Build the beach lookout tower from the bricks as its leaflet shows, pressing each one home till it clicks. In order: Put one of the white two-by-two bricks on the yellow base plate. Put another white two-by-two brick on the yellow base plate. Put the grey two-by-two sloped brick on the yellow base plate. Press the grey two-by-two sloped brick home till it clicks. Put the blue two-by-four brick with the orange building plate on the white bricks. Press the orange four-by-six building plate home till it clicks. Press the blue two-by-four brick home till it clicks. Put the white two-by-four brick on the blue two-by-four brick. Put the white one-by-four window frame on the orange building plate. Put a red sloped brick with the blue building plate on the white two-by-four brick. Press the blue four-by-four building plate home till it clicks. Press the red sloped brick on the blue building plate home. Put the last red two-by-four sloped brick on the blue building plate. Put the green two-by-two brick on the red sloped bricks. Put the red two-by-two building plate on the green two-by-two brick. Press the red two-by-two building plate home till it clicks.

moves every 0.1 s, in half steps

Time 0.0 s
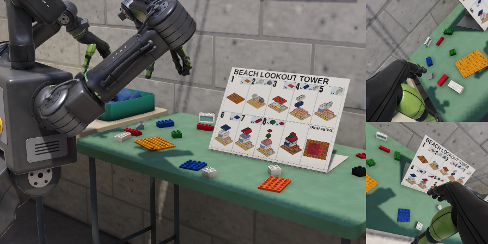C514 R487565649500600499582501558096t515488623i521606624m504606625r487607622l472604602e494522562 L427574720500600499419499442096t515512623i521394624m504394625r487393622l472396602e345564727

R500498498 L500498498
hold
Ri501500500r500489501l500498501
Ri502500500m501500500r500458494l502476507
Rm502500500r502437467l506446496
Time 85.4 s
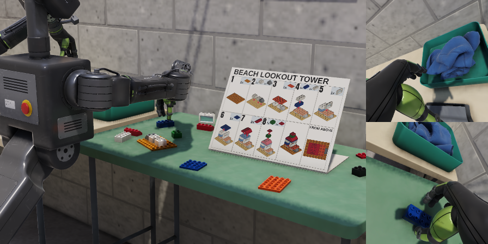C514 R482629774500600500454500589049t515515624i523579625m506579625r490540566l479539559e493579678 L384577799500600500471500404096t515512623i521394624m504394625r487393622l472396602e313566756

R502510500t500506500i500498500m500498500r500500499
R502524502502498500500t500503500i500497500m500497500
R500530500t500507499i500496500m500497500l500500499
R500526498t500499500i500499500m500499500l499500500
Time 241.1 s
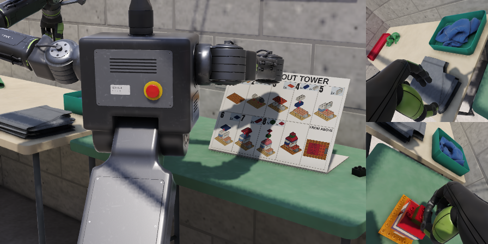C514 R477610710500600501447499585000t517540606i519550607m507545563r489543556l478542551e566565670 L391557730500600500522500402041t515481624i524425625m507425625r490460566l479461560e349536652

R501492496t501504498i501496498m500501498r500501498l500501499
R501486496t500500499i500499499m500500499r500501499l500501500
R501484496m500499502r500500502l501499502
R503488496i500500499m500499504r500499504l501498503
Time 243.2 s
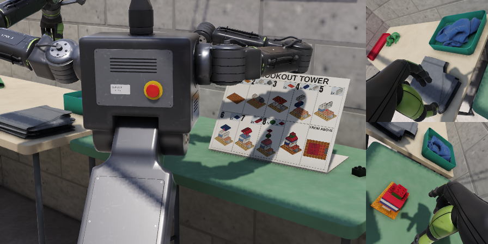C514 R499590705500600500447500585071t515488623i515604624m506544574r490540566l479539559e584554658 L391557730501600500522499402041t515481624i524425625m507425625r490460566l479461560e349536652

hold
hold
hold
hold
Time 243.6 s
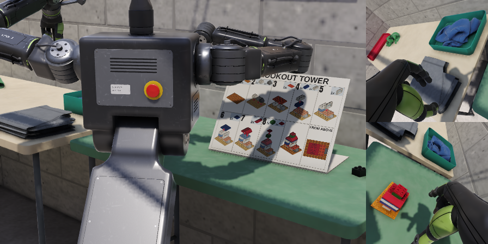C514 R499590705500600500447500585071t515488623i515604624m506544574r490540566l479539559e584554658 L391557730500600500522499402041t515481624i524425625m507425625r490460566l479461560e349536652

hold
hold
hold
hold
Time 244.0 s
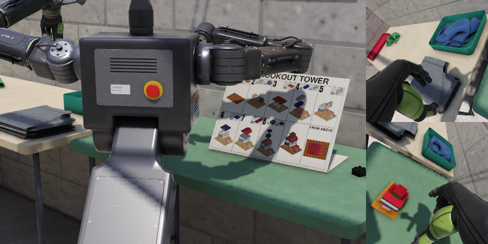C514 R499590705500600500447500585071t515488623i515604624m506544574r490540566l479539559e584554658 L391557730500600500522499402041t515481624i524425625m507425625r490460566l479461560e349536652

done
